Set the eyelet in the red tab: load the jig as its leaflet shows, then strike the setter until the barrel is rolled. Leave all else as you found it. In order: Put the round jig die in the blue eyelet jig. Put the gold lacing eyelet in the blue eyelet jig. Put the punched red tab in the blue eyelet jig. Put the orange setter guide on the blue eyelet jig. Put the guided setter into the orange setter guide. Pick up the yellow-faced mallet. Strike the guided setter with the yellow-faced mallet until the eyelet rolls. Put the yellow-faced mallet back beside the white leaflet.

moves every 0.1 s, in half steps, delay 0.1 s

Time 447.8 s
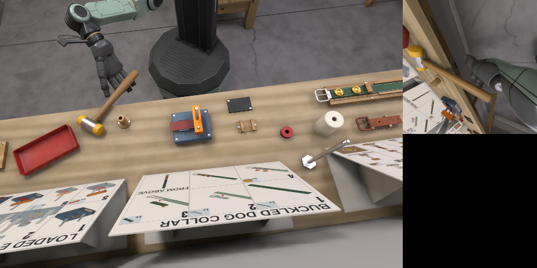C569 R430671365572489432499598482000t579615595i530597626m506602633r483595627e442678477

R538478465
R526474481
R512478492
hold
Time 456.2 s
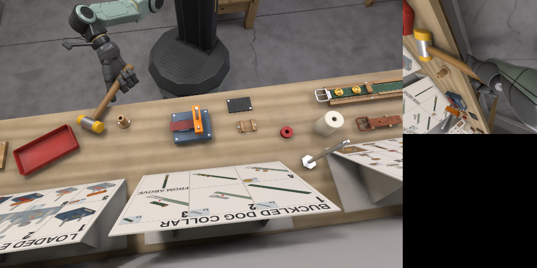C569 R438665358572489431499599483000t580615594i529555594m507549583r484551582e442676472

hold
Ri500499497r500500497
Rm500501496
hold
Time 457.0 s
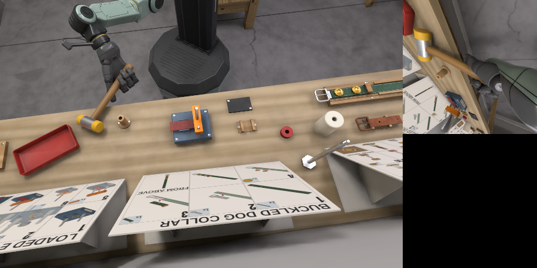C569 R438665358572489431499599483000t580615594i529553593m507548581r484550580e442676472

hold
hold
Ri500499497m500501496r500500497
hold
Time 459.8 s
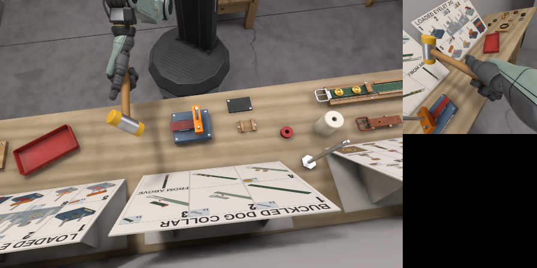C569 R454649342556563446420524446000t577615595i529551591m507544575r485543573e454670453

R512476495490492540500t493503499i500500497
R513474497490494540500t494503499r500502496
R513474500491494539500t496502499
R513472500491494539500t497501499i500500497
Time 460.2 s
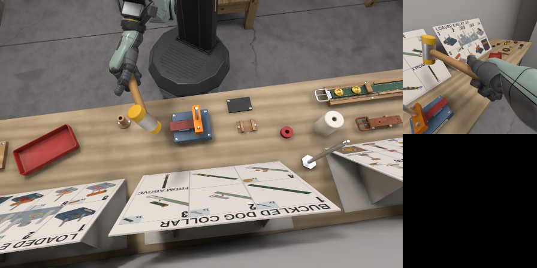C569 R456645341537575445420496440000t570618594i529551590m507544575r485543572e459669452

R513472502491496539500m499502496
R512472505493496541500t498500500i500500497
R511470507493496538500
R511470507493498532500i500500496m500502496
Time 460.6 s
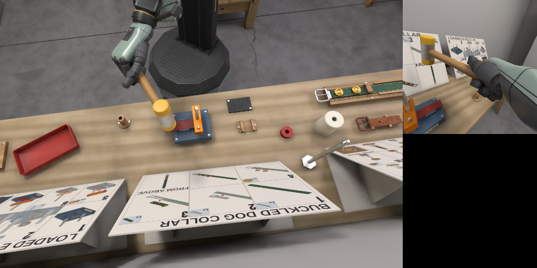C569 R457640341514582444428470438000t567619593i529550590m507543574r485543572e464669451

R509476508494498526500
R507482505494498518500i500500496
R504488505495500510500i500500496m500502496
hold
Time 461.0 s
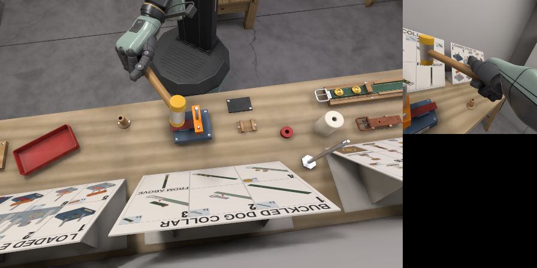C569 R458636342499582443437455437000t567619593i529549589m507543574r485543572e468669452

Ri500500496
Rm500502496r500502496
R498496501496500495500i500500496
hold
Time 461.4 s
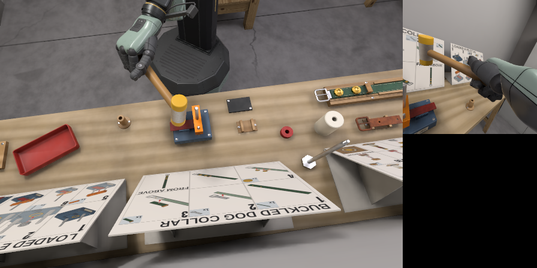C569 R458635342498582443437454437000t567619593i529548588m507542573r485542571e468669452

R501496502495500497500i500500496m499503496
R501496502
R500496503496500495500
Rm500503496
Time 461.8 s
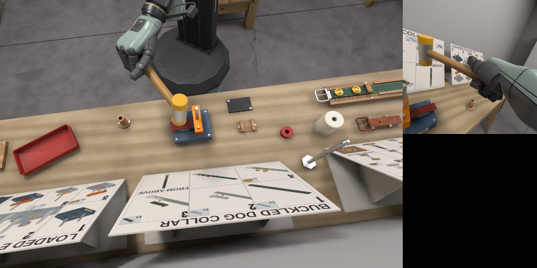C569 R459635342498581442437454438000t567619593i529547588m507542573r485542571e468670453

Ri500500496
R500496503498498494500
R502496506499496490500
R503496510501494486500m500503496
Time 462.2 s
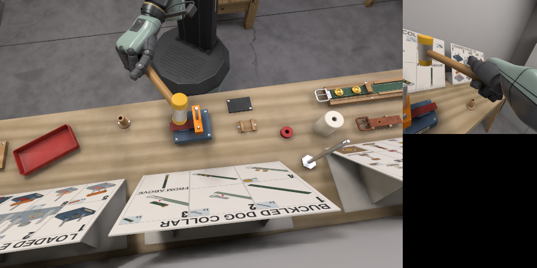C569 R459635343500582442436456437000t567619593i529547587m507542572r485542571e468670452

R505496512504490480500
R505494512504490480500i500500496
R503496510504492483500
R504496507501494489500
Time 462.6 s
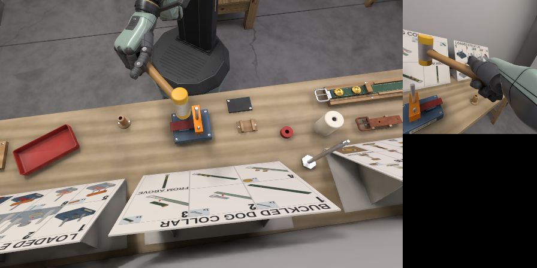C569 R460635345513584447436466431000t567619593i529547587m507542572r485542571e466668450

hold
R500496503498498494500
hold
hold
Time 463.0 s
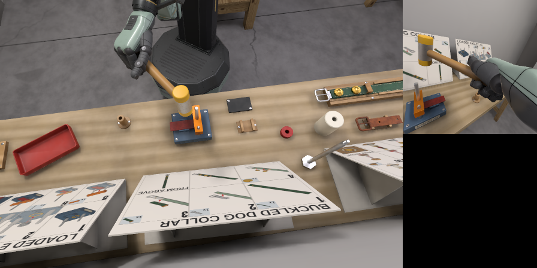C569 R461636346517584449437469429000t567619593i529547587m507542572r485542571e464668449

hold
R501476502489484493500
R496452501482468489500
R484436506479464484500r499502496
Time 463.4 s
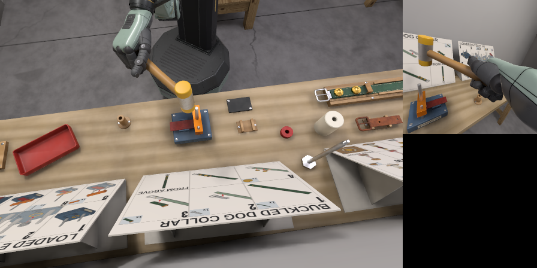C569 R461634345520583448440469426000t567619593i529547587m507542572r485542571e463668449

R471380525466476466500
R452310554449494444500
R477402528474500470500
R522602476522496526500m500503496
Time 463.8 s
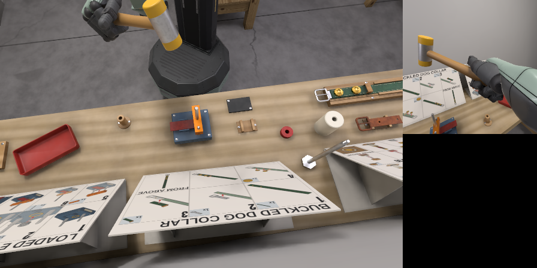C569 R455603351547558433443462427000t567619593i529547586m507542571r484541570e450665445

R544752447556492565500t502499501i500500497m500502496r500502496
R520800467566490580500t506498502i500500496
R502622496526496533500t509497502
R499360517469504461500t508495504
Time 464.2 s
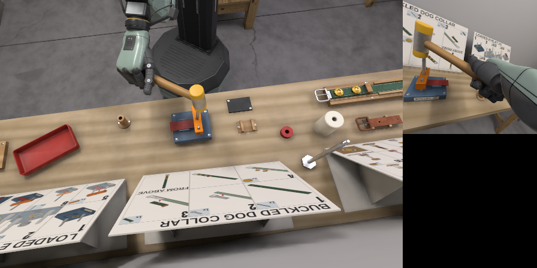C569 R459651345518591462463471412000t571621589i528546586m507542572r484539570e459670454

R485244531444508432500t506495504r500503497
R459232554439508426500t500500501i501501494r500502497
R478398527475502468500t495502499
R522602470523496527500r500502497
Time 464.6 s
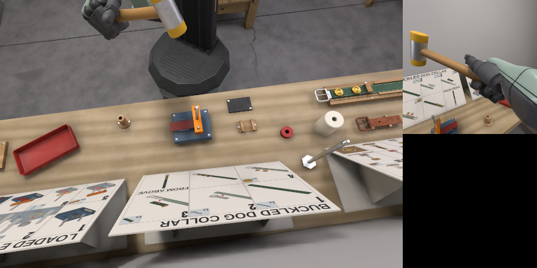C569 R455603351547557433443462427000t577616595i529544583m507542569r484540566e450665446

R543752445557492567500t497501501i500501496
R518802469569490580500t503498501i500501496r500502497
R503648500534494539500t506497502
R499410511479504476500r500502497
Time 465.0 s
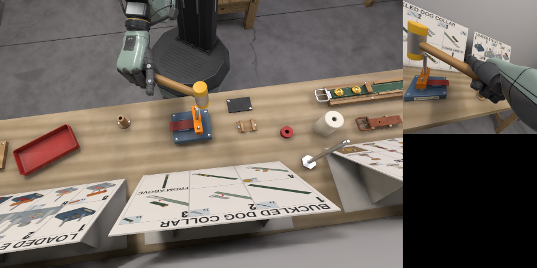C569 R460654345516592465464473411000t575617594i528543583m507541569r485540564e459670454

R505342506463520460500t500500501r500502497
R508432506485534479500t497501499
R508512501502542496500t498501500i500501496
R502516496503532500500
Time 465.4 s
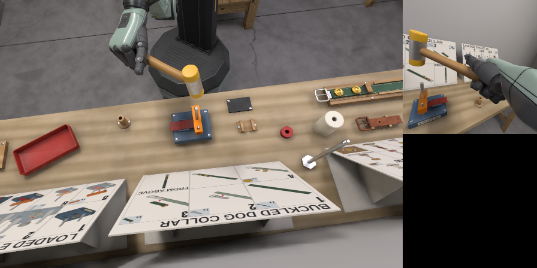C569 R461634346522582448444467424000t576616595i529543582m507541568r485540563e460668450

R498504501t501499500r500502497
R497498505
hold
hold
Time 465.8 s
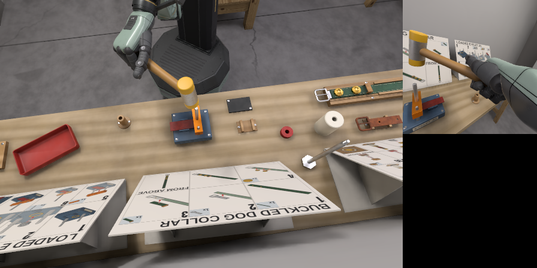C569 R460636346515584447437467430000t576616595i528543582m507541567r485540563e464669450

hold
hold
hold
hold
